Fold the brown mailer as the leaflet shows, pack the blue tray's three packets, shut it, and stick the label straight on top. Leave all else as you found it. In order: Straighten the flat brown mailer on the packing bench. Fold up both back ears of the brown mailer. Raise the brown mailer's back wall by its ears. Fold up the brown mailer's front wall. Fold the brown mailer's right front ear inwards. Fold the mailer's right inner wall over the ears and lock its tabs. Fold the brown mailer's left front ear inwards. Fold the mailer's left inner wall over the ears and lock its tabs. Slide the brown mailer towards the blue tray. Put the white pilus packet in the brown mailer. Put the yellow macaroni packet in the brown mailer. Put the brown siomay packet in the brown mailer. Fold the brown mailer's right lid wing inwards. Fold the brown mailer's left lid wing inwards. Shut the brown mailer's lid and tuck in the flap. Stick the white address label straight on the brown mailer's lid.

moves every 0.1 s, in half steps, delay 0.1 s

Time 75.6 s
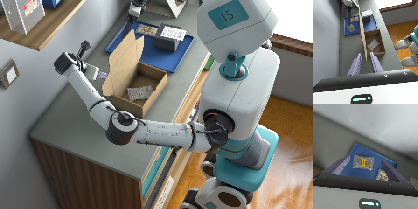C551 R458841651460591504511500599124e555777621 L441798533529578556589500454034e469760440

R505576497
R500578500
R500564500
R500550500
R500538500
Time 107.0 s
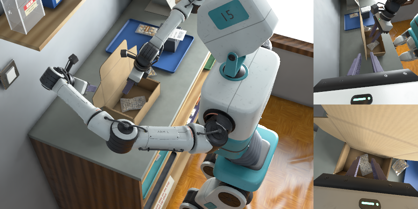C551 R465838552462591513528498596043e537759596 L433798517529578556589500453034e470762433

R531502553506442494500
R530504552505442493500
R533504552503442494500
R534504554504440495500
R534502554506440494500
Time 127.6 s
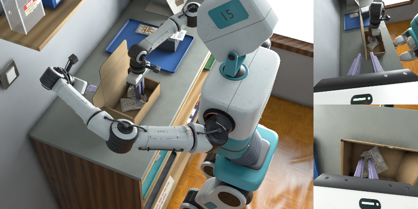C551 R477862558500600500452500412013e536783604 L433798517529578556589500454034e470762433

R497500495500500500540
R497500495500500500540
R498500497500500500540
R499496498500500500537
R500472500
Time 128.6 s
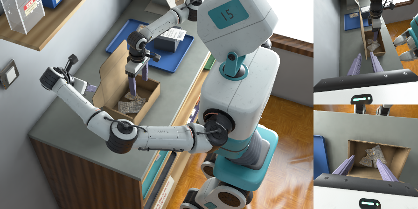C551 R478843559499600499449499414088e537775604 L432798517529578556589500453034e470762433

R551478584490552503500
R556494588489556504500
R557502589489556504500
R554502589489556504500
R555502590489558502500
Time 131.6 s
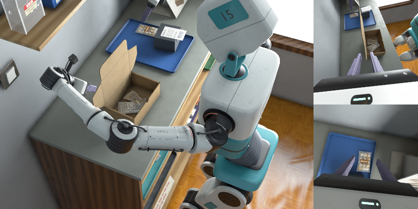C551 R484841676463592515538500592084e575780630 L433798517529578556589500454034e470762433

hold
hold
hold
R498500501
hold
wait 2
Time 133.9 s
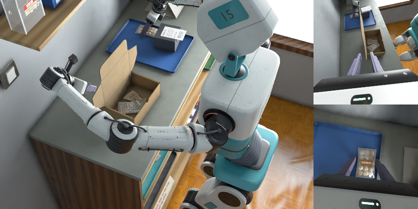C551 R482864675463591516540500591075e573789630 L433798517529578556589500454034e470762433

hold
R500502500500500500497
hold
R500502500500500500497
hold
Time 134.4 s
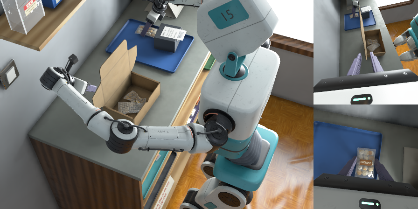C551 R482864675463591517540500591067e573789630 L433798517529578556589500454034e470762433

R500502500500500500497
hold
R500502500500500500497
hold
R500502500500500500497
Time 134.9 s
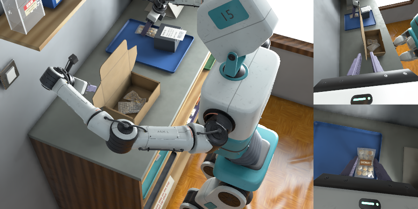C551 R482864676463591517541500591061e573789630 L433798517529578556589500454034e470762433

hold
R499502498500500500497
hold
R500502500499500498497
hold
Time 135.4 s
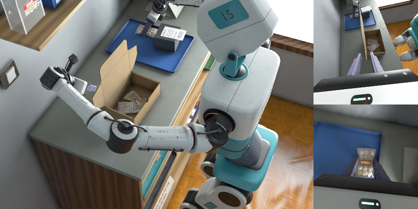C551 R482864675463591517541500591053e573789630 L433798517529578556589500454034e470762433

R499502498500500500497
hold
hold
hold
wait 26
R498502501500498500497
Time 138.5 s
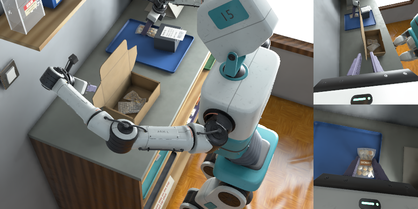C551 R482864675463591517541500591050e573789630 L433798517529578556589500454034e470762433

R498502501500498500508
R498502501500500500500
R500502500500500500497
hold
hold
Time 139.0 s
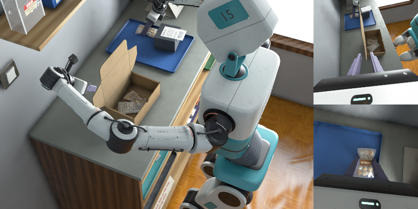C551 R482864675463591516540500592048e573789630 L433798517529578556589500454034e470762433

R500502500500500500497
hold
R500502500500500500497
hold
R498502501500500500497
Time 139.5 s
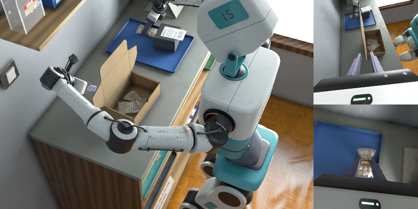C551 R482864675463591516540500592040e573789630 L433798517529578556589500454034e470762433

hold
R500502500500500500497
hold
R500502500500500500497
hold
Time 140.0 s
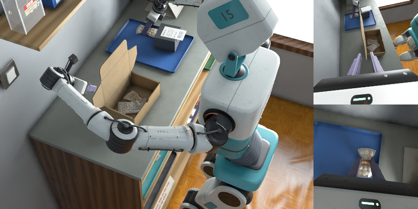C551 R482864675463591516540500592033e573789630 L433798517529578556589500454034e470762433

R500502500500500500497
hold
R500502500500500500497
hold
R498502501499500498497
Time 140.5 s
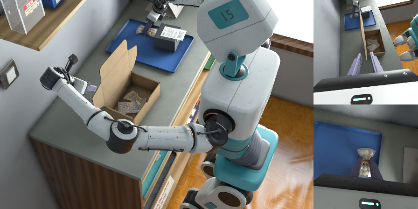C551 R482864675462591517540500592028e573789630 L433798517529578556589500454034e470762433

hold
R500502500500500500497
R500502500
R500502500500500500497
hold
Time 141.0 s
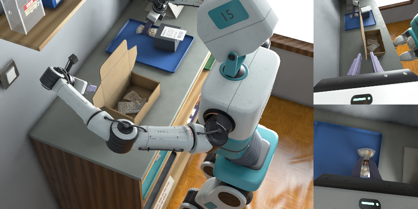C551 R482864675463591516540500592022e573789630 L433798517529578556589500454034e470762433

hold
hold
hold
R500484500
R500464500
R500434500
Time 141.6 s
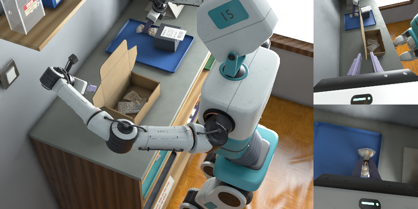C551 R482862675463591516540500592021e573789630 L433799517529578556589500454034e470762433

R500412500
R500400493
R504402479
R515426450
R523456421
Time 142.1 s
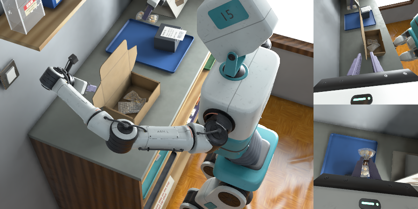C551 R483838672463591517540500592021e576779630 L432798517529578556589500453034e470762433

R528480405
R528494398
R527502396e541492503
R529502395e533490501
R528502393
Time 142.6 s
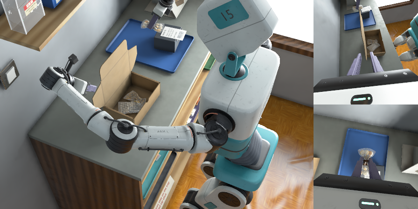C551 R491834645462591517540499592021e590775633 L433798517529578556589500453034e470762433

R528504393
R526504394
R524502395
R513502392
R502502392e455478491
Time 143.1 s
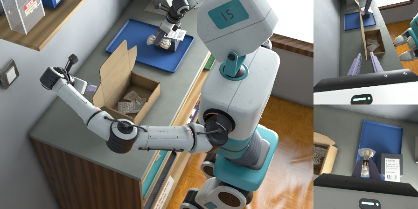C551 R498834617463591517540499591021e594774633 L433798517529578556589500453034e470762433

R485504395499502498500
R471502396
R459504399497502499500
R452504406498504501500
R448502408e399480450
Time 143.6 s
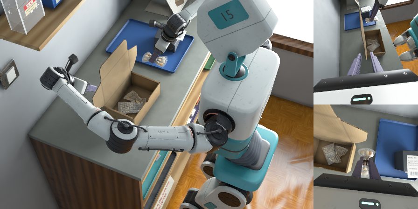C551 R491835588463591518542500591021e574768628 L433798517529578556589500454034e470762433

R445502407498502501500e405480445
R446502409498504501500e410486437
R448502408e416490431
R448502408500502500500
R448502408500502500500
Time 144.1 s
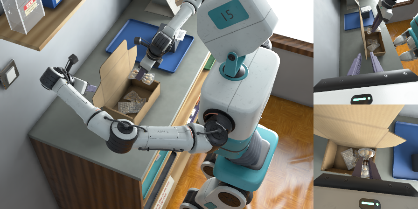C551 R476836563464591519545500589021e548764611 L433799517529578556589500454034e470762433

R446506409498502501500
R447514413499504503500
R456544433
R467574459
R478588485498500501500
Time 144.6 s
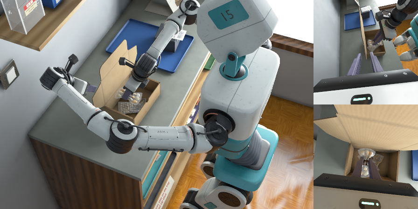C551 R464840542465591520548499588021e530767589 L433798517529578556589500454034e470762433

R487584501
R494568506
R498548504
R501526502
hold
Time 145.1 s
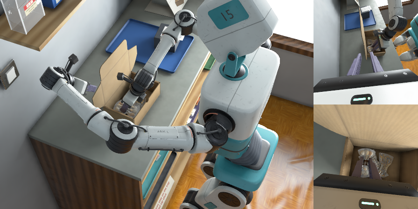C551 R460861540465592520548500588021e526778586 L433798517529578556589500454034e470762433

hold
hold
hold
hold
hold
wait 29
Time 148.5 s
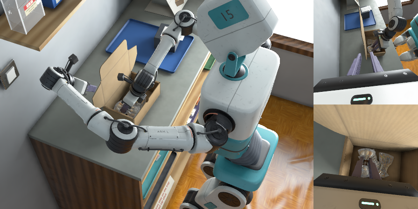C551 R460861540465591519548500588021e526779586 L433798517529578556589500454034e470762433

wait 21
R500500500500500500540
R500500500500500500540
R500500500500500500540
R500500500500500500540
R500500500500500500540
hold
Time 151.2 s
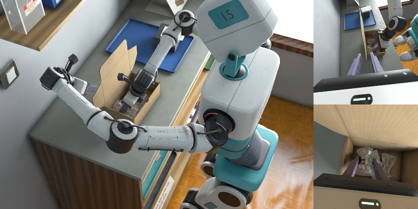C551 R460861540464591519548500588053e526779586 L433798517529578556589500454034e470762433

hold
hold
hold
hold
R500498500
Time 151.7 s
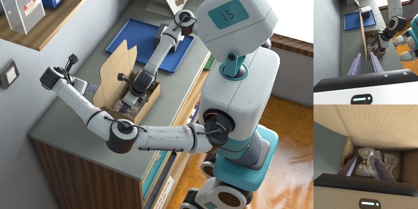C551 R460861540464591519548500588071e526779586 L433798517529578556589500454034e470762433

R500476500
R500448500
R501420502500498500500e510454506
R506404506500496500500e516446511
R522410522499486503500e535450544
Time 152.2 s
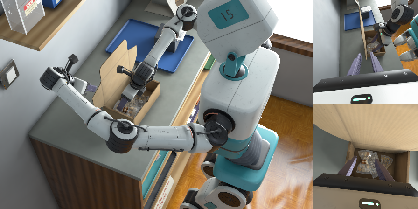C551 R461848540464591519547500588071e527773587 L433798517529578556589500453034e470762433

R544430544499474505500e558460579
R560452560499464505500
R568466564497458506500
R572474567497456506500
R574476568499456505500
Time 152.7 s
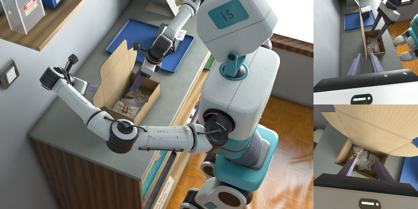C551 R475832554455589505519504598071e545764609 L433798517529578556589500453034e470762433

R574476568500456507500
R572476567498454508500e643528569 L501502502
R562474570497452506500 L505512516
R544468574497448506496 L510524533500502500500
R505466571498444508500 L519540552
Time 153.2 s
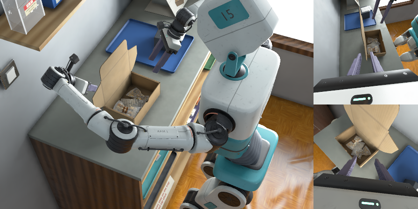C551 R492825571450586485480505598071e582771631 L433799518529578556589500454034e469762433

R467464566498444508500 L522552566500502500500
R437466558498448508500 L526564564
R420468549498452508496 L526572557
R414470543500456507500 L528572551
R416470542500460507500 L526568548500500500496
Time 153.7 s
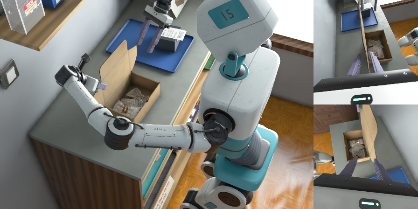C551 R480815589459581457431504573063e583777632 L440817536531578555588500452034e467767439

R427480538500466507500 L521554539e497512518
R437490535500472507500 L515538526
R442498532500476507500 L511526519501500502470
R455532522501484506500 L508520514
R469576514 L504510507
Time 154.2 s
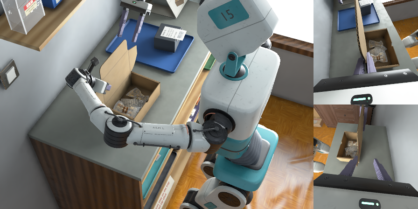C551 R462811598469577444413501549063e556777621 L445829544530578555587500452003e465771444

R483590507503500501500 L502508503
R494576501e506526506
R499546498
R500518500
hold
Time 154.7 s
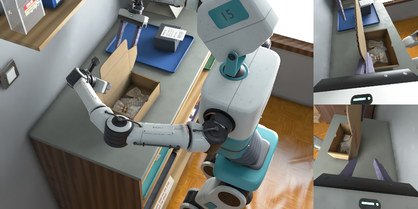C551 R459829598470577444412500548063e553784620 L445829545530578555588500452002e465771444

hold
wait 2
R506500499
R516500495
R533500481
R546500459
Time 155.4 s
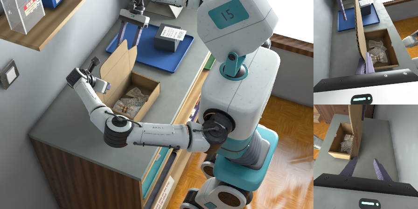C551 R461829598470578445412500548063e555784621 L445829545530578555588500452002e465771444

R540500442
R522500427499498498496
R499500424
R482500430497498499470
R473500439
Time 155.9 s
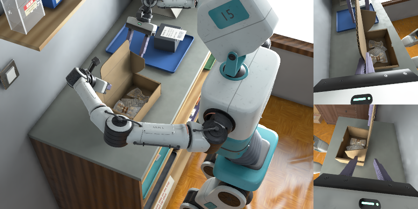C551 R468829583470578445412500548063e563784626 L446829545531578555587500450002e465771445

R469500451500500500468
R469500467
R474502476498500501482
R481502491
R486502492
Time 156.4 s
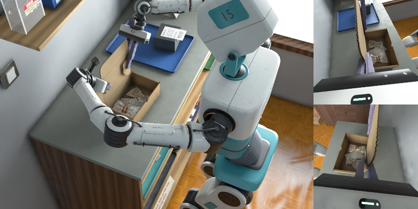C551 R462829572470578445412500548009e556784622 L445829545530578555587501451002e465771444

hold
hold
hold
L512508505499500498522
L516504500
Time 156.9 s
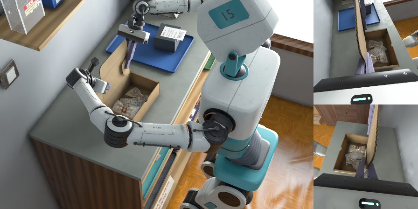C551 R461829572470578445412500547008e555784621 L445829544530578555588501452002e465771444

L508476482
L493444460
L478414446
L465402437505502497540
L442420444505502497534
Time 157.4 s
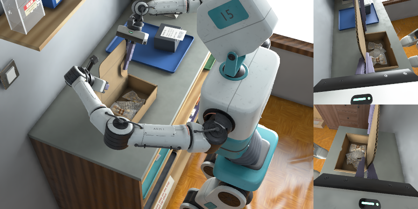C551 R460828569470576442411500546009e554785621 L443820538528579554588500453010e467767440

L428458468502502496532
L424496489
R499500503 L427524501
L446554506
L476586510
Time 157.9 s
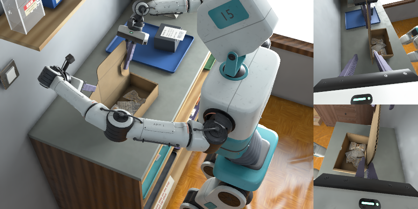C551 R460829571470578445412500548008e554784621 L427810529530578555588500452064e466769450

L505590501502500499500
L536574490505500497500e498518425
L559534486511500496500e503506403
L579514496515500494500e509510404
L581506520517500490500e509514432
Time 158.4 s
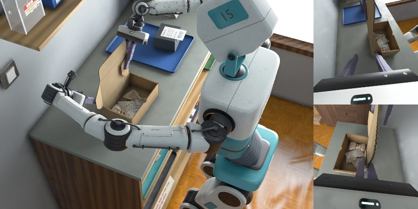C551 R460829571470578444411500546008e554785621 L428828529532574559588500452063e465776441

L573502545517502490500e503516473
L559500558517502490472e497516499
L542498556516500491500e494520510
L526500545512500493460e495518515
L510500541509500495460
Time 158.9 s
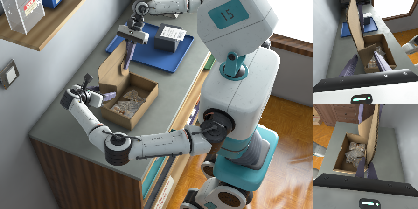C551 R460829571470578445412500548008e554784621 L445829539538561569588500452064e465780433

L499500531505500497460
L496500516502500499460
L499500505500500500475
hold
hold
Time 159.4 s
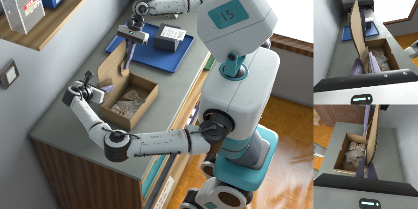C551 R460829571470578445412500548008e554784621 L446829546540558571587500451018e464782438

L498500501
hold
hold
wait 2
R498500492500504500517
R498494489
